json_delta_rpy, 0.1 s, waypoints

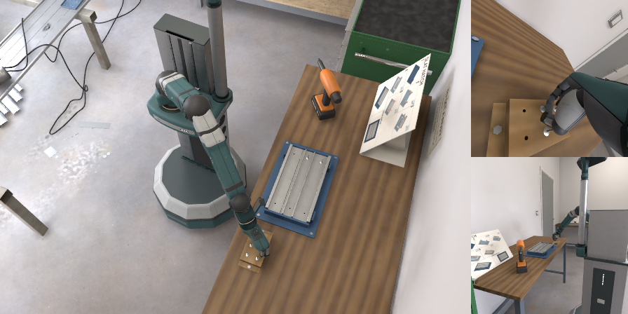R 446 612 33, 5 7 -100, 55 83 8, 0, tips 18 37 105, 19 52 107, 7 44 71. Base. Camera 932 812 1542, -45 -27 -85, -47 88 -3

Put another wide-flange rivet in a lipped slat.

{"arm": {"rotation": {"roll": 0.1, "pitch": -0.2, "yaw": 0.0}, "thumb": {"thumb_x": 0.1, "thumb_y": 1.3, "thumb_z": -0.6}, "index": {"index_x": -0.3, "index_y": -1.0, "index_z": -0.7}, "middle": {"middle_x": 0.0, "middle_y": 0.0, "middle_z": -2.4}}}
